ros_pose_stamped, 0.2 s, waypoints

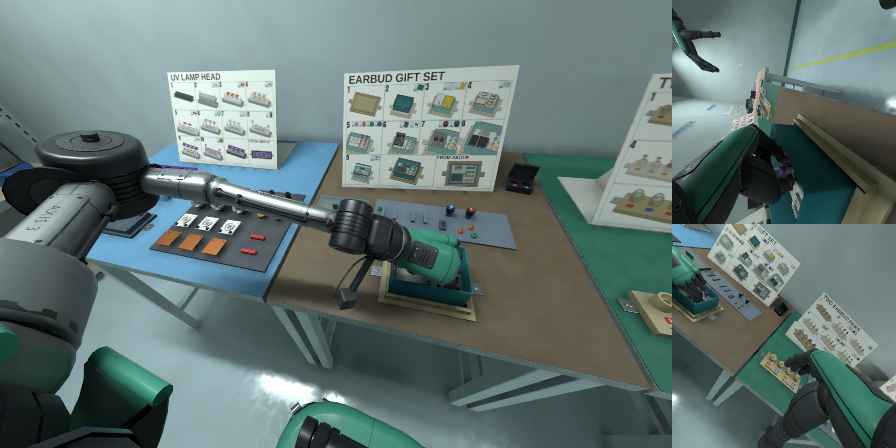R 302 -422 235, 0 0 -100, 98 21 0, 96, tips 15 -12 123, 21 106 124, 4 106 125, -13 107 122, -28 104 102. L 449 -35 40, 58 -21 -79, 22 97 -10, 3, tips 14 -34 124, 16 -61 126, 7 -44 65, -10 -42 58, -22 -41 53. Base. Camera 171 32 423, 62 30 -72, 36 -93 -8
right_pose: {position: {x: 0.3020, y: -0.4219, z: 0.2349}, orientation: {x: 0.627, y: 0.779, z: 0.000, w: 0.000}}
right_gripper: {position: 0.0960}
right_thumb: {thumb_x: 0.0151, thumb_y: -0.0121, thumb_z: 0.1230}
right_index: {index_x: 0.0211, index_y: 0.1057, index_z: 0.1242}
right_middle: {middle_x: 0.0040, middle_y: 0.1064, middle_z: 0.1253}
right_ring: {ring_x: -0.0125, ring_y: 0.1068, ring_z: 0.1216}
right_little: {little_x: -0.0281, little_y: 0.1044, little_z: 0.1022}
left_pose: {position: {x: 0.4492, y: -0.0354, z: 0.0400}, orientation: {x: 0.087, y: 0.941, z: -0.085, w: 0.316}}
left_gripper: {position: 0.0034}
left_thumb: {thumb_x: 0.0141, thumb_y: -0.0339, thumb_z: 0.1237}
left_index: {index_x: 0.0161, index_y: -0.0606, index_z: 0.1264}
left_middle: {middle_x: 0.0068, middle_y: -0.0440, middle_z: 0.0649}
left_ring: {ring_x: -0.0101, ring_y: -0.0420, ring_z: 0.0578}
left_little: {little_x: -0.0217, little_y: -0.0411, little_z: 0.0528}
base: {forward: 0.0000, left: 0.0000, turn_left: 0.000}

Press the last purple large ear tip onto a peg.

right_thumb: {thumb_x: 0.0149, thumb_y: -0.0120, thumb_z: 0.1231}
right_index: {index_x: 0.0211, index_y: 0.1056, index_z: 0.1243}
right_middle: {middle_x: 0.0039, middle_y: 0.1063, middle_z: 0.1253}
right_ring: {ring_x: -0.0126, ring_y: 0.1067, ring_z: 0.1216}
right_little: {little_x: -0.0282, little_y: 0.1043, little_z: 0.1022}
left_pose: {position: {x: 0.4506, y: -0.0360, z: 0.0396}, orientation: {x: 0.087, y: 0.941, z: -0.085, w: 0.316}}
left_gripper: {position: 0.0058}
left_thumb: {thumb_x: 0.0152, thumb_y: -0.0312, thumb_z: 0.1237}
left_index: {index_x: 0.0161, index_y: -0.0622, index_z: 0.1259}
left_middle: {middle_x: 0.0067, middle_y: -0.0439, middle_z: 0.0652}
left_ring: {ring_x: -0.0102, ring_y: -0.0421, ring_z: 0.0580}
left_little: {little_x: -0.0214, little_y: -0.0407, little_z: 0.0533}
